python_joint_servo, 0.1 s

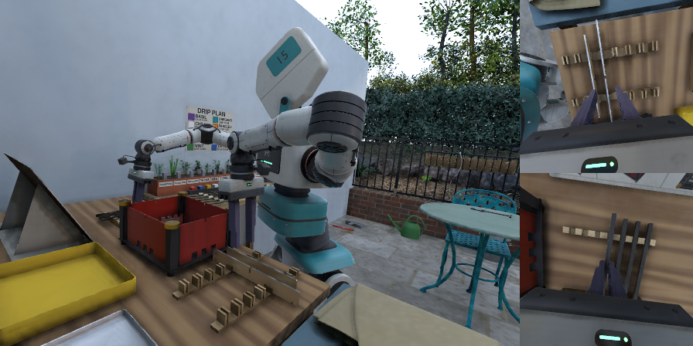R joints 107 42 -121 74 -72 67 -1, 586 -303 52, 12 6 -99, 47 -88 0, 10. L joints 121 51 -111 137 -72 84 19, 288 205 108, -5 9 -99, 88 48 0, 45. Torso joints 291. Base. Camera 500 822 387, -37 -92 -14, -93 36 7
right.servo_j([1.875, 0.726, -2.116, 1.299, -1.253, 1.176, -0.022])
right.gripper.move(0.010)
left.servo_j([2.118, 0.891, -1.943, 2.389, -1.258, 1.472, 0.330])
left.gripper.move(0.045)
torso.move(0.291)
base.move(0.000, 0.000, 0.000)

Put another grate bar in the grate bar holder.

right.servo_j([1.866, 0.726, -2.116, 1.297, -1.255, 1.170, -0.024])
right.gripper.move(0.000)
